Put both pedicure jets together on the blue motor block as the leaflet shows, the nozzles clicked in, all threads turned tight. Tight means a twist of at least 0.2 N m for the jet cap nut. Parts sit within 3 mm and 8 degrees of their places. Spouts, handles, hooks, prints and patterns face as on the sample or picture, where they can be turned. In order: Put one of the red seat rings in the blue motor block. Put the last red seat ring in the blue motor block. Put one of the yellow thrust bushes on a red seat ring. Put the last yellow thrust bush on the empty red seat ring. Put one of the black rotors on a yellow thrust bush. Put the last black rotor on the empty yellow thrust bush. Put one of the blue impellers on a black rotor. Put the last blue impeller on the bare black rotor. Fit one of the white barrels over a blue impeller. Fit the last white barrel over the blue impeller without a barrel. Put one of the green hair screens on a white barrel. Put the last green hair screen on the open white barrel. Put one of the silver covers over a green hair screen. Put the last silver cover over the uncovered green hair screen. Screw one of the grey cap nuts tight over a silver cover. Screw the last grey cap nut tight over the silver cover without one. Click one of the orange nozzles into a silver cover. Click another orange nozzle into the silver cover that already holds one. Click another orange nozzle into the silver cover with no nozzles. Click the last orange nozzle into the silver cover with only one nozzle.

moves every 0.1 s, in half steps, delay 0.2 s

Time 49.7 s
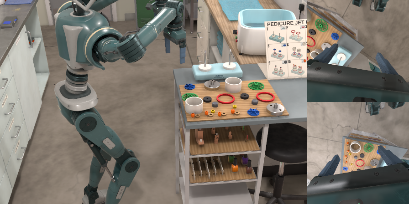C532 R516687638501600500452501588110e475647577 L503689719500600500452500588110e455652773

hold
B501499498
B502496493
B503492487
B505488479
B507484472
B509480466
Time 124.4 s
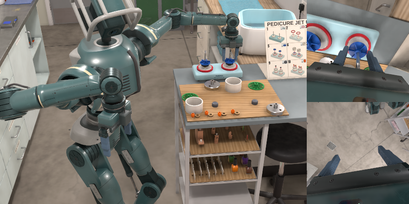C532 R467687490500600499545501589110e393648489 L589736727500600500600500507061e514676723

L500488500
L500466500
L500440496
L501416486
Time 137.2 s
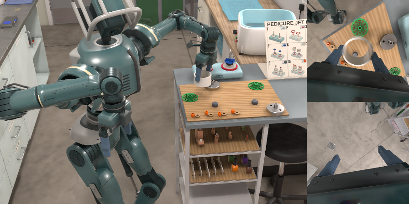C532 R467687490500600499545501589110e393647489 L550720661489599508563501578078e519675721

L554480591500512500500e472496515
L553480590502512499500e481502512
L554480591502512499500
L554478591502512499500
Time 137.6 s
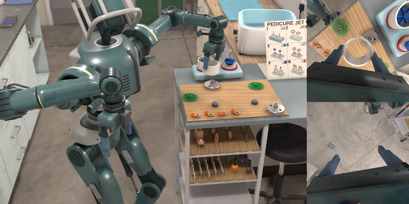C532 R467687490500600499545501589110e393648489 L561716680490599509569501572078e512674724

L553480590502512499500
L553480590502512499500
L555480589502512499500
L555482589502512499500
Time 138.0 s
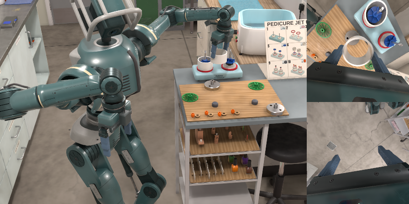C532 R467687490500600499545501589110e393648489 L573711700491599510575501566078e512674725

L555486589502512499500
L555500589502512499500
L551516583502512499500
L536548555
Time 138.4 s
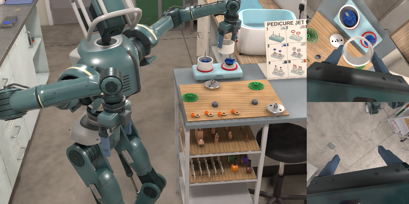C532 R467687490500600499545501589110e393648489 L583708716491599510580501561078e515675723

L520572525502504499500
L507568507
L501544502
L500522500
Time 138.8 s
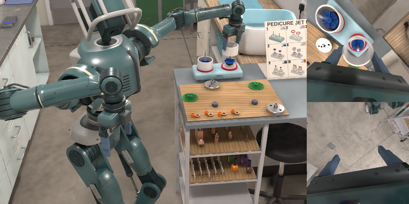C532 R467687490500600499545501589110e393648489 L589719727492599511582501557078e520676720

hold
hold
hold
L501516497
L501532497
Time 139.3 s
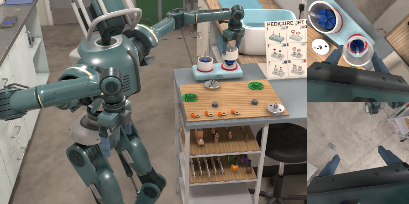C532 R467687490500600499545501589110e393648489 L589723727492599511582500557078e519676721

L500538500
L500536500
L500530500
L500522500
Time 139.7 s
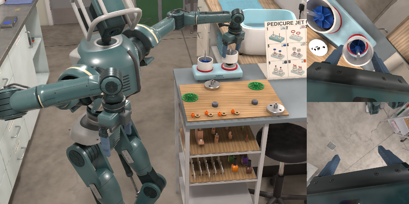C532 R467687490500600499545501589110e393648489 L589730726492599511582500557078e519677721

L500520500
L499520498
L499514498
hold
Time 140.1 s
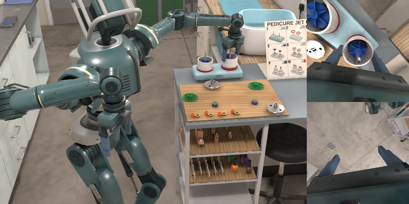C532 R467687490500600499545501589110e393648489 L589734727492599511583500556078e519677721

hold
L501502502500500500510
L501502502500500500509
hold
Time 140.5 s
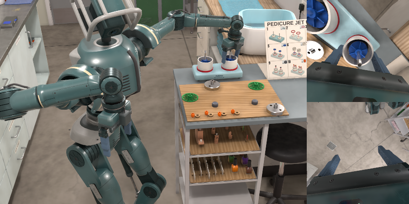C532 R467687490500600499545501589110e393648489 L589736726492599511583500557081e519677721

hold
L500486500
L500462500
L499434498499502498500
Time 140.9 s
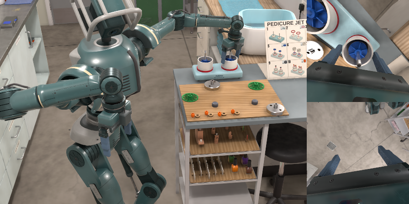C532 R467687490500600499545501589110e393648489 L589735726492599511582500557087e519677721

L496414493499504498500
L483418480499512498500
L462440458495524496500
L445468442492532495460e442486528
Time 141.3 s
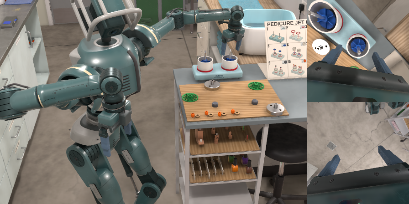C532 R467687490500600499545501589110e393648489 L588720724494599511585500553087e517675722

L439490432491536496460
L437506428489536497460
L437516428488536500460
L434520428488536500460
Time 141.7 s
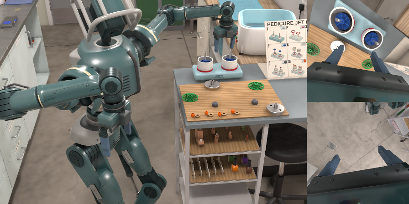C532 R467687490500600499545501589110e393648489 L576716711499600507595499531068e505672727

L435520429488534500500e453498512
L437520428488534500500
L437520428488536500500
L435520429488536500500
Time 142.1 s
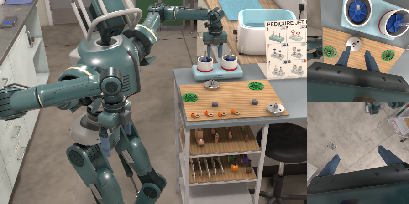C532 R467687490500600499545501589110e393647489 L562720697501600499600499505032e495671730

L438518430488534503500
L438522430488536503500
L439528432488536503500e487504501
L441538435490534504500e496504500
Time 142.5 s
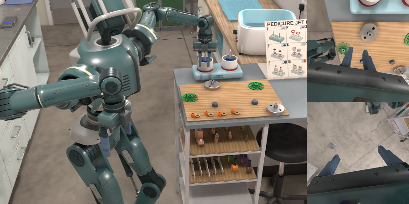C532 R467687490500600499545501589110e393647489 L550723684499600492598500482028e490670731

L447548441490534504500e504504500
L455562450489536505500
L468574463489534505500
L478574476493528504500
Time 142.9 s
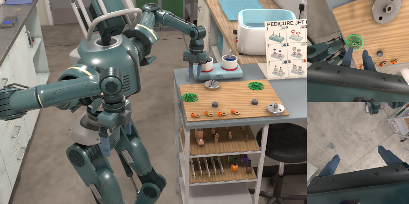C532 R467687490500600499545501589110e393648489 L538732670494599486590500457028e489670731

L488560488495518503500
L496538498498508501500
L500516500
hold
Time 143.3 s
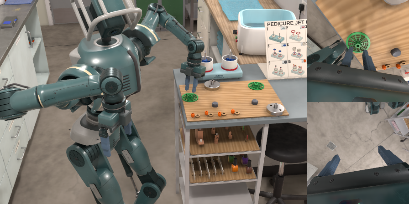C532 R467687490500600499545501589110e393647489 L534747666488598483581500442028e495670730

hold
hold
L500512500
L498526501
L499528503
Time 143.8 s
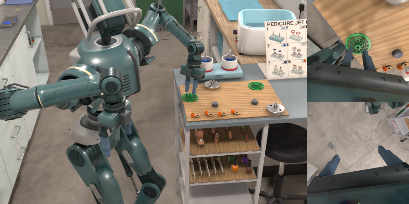C532 R467687490500600499545501589110e393647489 L534748666488598483581500442028e495670730

L501522502
L500512500
hold
hold
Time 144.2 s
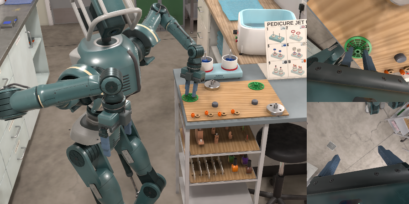C532 R467687490500600499545501589110e393647489 L534753666488598483581500442028e497670729

L500500500500500500484
hold
hold
hold
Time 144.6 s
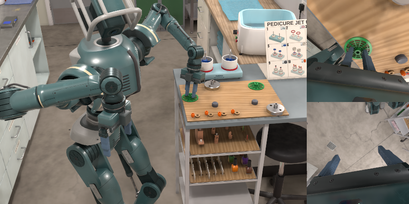C532 R467687490500600499545501589110e393647489 L534753666488598483581500442018e497671729

hold
hold
L500482500
L501462502500498500500e476502507
L504436510500490500500
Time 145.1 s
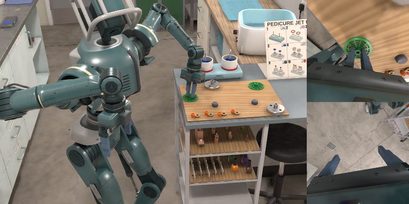C532 R467687490500600499545501589110e393647489 L534752666488598483581500442017e497670729

L508418521500480500500
L514412538500474500500
L521418553498472501500
L528430568499472503500
